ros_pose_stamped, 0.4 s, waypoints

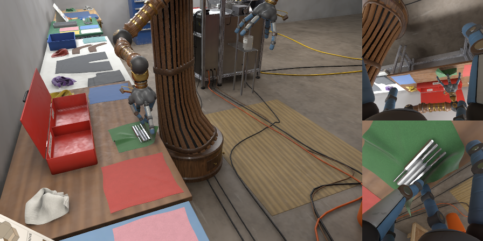R 219 -812 931, -1 -1 -100, 57 82 -1, 0, tips 0 -10 183, 116 0 177, 2 4 181, -116 0 177. L 561 -263 1240, -29 -18 -94, 94 -22 -25, 195, tips 0 110 179, 146 0 157, 0 -110 179, -146 0 157. Base. Camera 984 -1693 1599, -46 73 -51, 86 51 -3
right_pose: {position: {x: 0.2187, y: -0.8121, z: 0.9308}, orientation: {x: -0.301, y: -0.954, z: 0.007, w: 0.002}}
right_gripper: {position: 0.0000}
right_thumb: {thumb_x: 0.0000, thumb_y: -0.0098, thumb_z: 0.1830}
right_index: {index_x: 0.1159, index_y: -0.0001, index_z: 0.1770}
right_middle: {middle_x: 0.0020, middle_y: 0.0041, middle_z: 0.1810}
right_ring: {ring_x: -0.1156, ring_y: -0.0001, ring_z: 0.1769}
left_pose: {position: {x: 0.5609, y: -0.2627, z: 1.2404}, orientation: {x: -0.762, y: -0.624, z: 0.173, w: 0.021}}
left_gripper: {position: 0.1954}
left_thumb: {thumb_x: 0.0000, thumb_y: 0.1097, thumb_z: 0.1789}
left_index: {index_x: 0.1460, index_y: 0.0000, index_z: 0.1574}
left_middle: {middle_x: 0.0000, middle_y: -0.1098, middle_z: 0.1788}
left_ring: {ring_x: -0.1460, ring_y: 0.0000, ring_z: 0.1574}
base: {forward: 0.0000, left: 0.0000, turn_left: 0.000}

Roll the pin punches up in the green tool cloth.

right_pose: {position: {x: 0.2120, y: -0.8246, z: 0.9334}, orientation: {x: -0.206, y: -0.977, z: -0.054, w: -0.033}}
right_thumb: {thumb_x: 0.0000, thumb_y: 0.0138, thumb_z: 0.1700}
right_index: {index_x: 0.1161, index_y: -0.0001, index_z: 0.1763}
right_middle: {middle_x: 0.0000, middle_y: -0.0216, middle_z: 0.1662}
right_ring: {ring_x: -0.1160, ring_y: -0.0001, ring_z: 0.1771}
left_pose: {position: {x: 0.5605, y: -0.2630, z: 1.2405}, orientation: {x: -0.762, y: -0.624, z: 0.173, w: 0.020}}
left_index: {index_x: 0.1457, index_y: 0.0000, index_z: 0.1582}
